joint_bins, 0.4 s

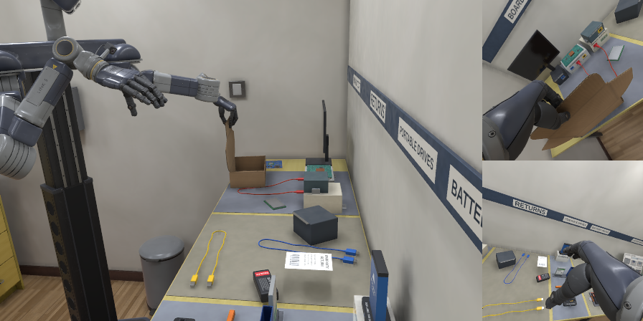R joints 19 67 -43 113 38 -94 53, 504 -13 503, 24 38 -89, 94 13 31, 96, tips 15 -12 123, 21 106 124, 4 106 125, -13 107 122, -28 104 102. L joints 56 77 89 81 -39 -97 -109, 135 691 277, -3 10 -99, -89 -45 -2, 0, tips 16 -38 124, 21 -52 126, 4 -51 124, -12 -47 122, -27 -49 109. Torso joints 805. Base. Camera 1359 -616 656, -63 71 -30, 76 65 -6

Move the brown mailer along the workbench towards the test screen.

128 128 128 128 128 128 128 255 128 128 128 128 128 128 128 128 128 128 128 128 128 128 128 130 126 130 130 131 125 124 0 128 128 128 128 128 128 128 128 128 128 128 128 128 128 128 128 128 128 128
